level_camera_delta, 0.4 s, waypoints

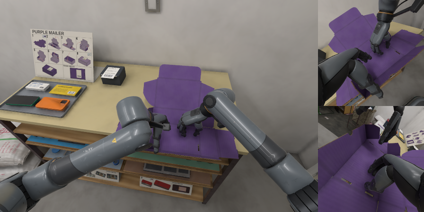R 137 574 412, 8 100 -4, -98 9 17, 30, tips 16 24 124, 26 70 125, 6 70 124, -15 70 121. L 10 496 337, 15 97 -18, -32 -12 -94, 96, tips 17 13 122, 29 -105 124, 6 -107 125, -18 -107 121. Base. Camera 1445, 0 70 71, 100 0 0

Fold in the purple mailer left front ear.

R503512498497500498506t500500500i500504501m500507503r500500500 L507522482504501512500t500500500i500499500m500500500r500501500
